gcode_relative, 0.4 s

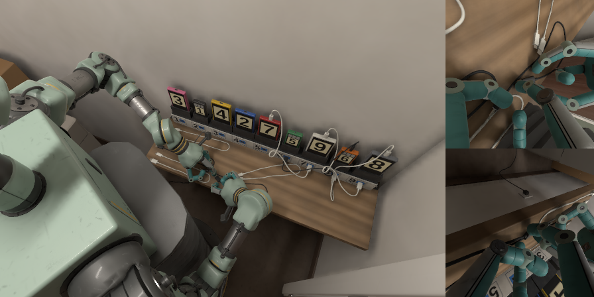R 361 -12 811, 5 68 -73, 5 73 68, 31, tips 0 28 102, 18 11 146, -18 11 146. L 361 44 816, 26 -63 -73, 29 -68 68, 10, tips 0 1 147, 16 -10 108, -17 -10 109. Base. Camera 169 -295 1705, 28 39 -88, 75 -66 -5

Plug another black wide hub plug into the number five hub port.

T1 G91 G1 X0.0 Y0.0 Z0.0 A0.0 B0.0 C0.0 S12.5
T1 M100 (index) -12.5 -7.2 -5.9
T1 M100 (middle) 12.4 -7.2 -6.0
T2 G91 G1 X0.0 Y0.0 Z0.0 A0.0 B0.0 C0.0 S10.6
T2 M100 (thumb) 0.0 -1.2 -0.6
